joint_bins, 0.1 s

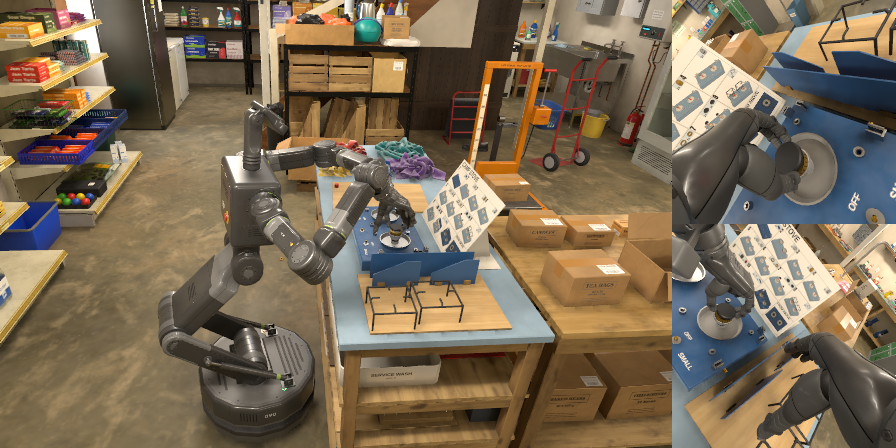R joints 115 85 -70 112 -85 91 -161, 392 -403 242, 0 0 -100, 99 17 0, 96, tips 15 -12 123, 21 106 124, 4 106 125, -13 107 122, -28 104 102. L joints 104 -11 -85 64 76 -66 36, 504 -234 127, -1 1 -100, -72 70 1, 39, tips 15 -20 124, 24 -74 125, 6 -74 125, -10 -42 56, -22 -42 51. Torso joints 238. Base. Camera -227 -1550 962, 31 82 -49, 94 -33 3

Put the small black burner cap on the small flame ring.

128 128 128 128 128 128 128 255 128 128 128 128 128 128 128 128 128 128 128 128 128 128 128 128 128 128 128 128 128 128 65 128 128 128 128 128 128 128 128 128 128 128 128 128 128 128 128 128 128 128
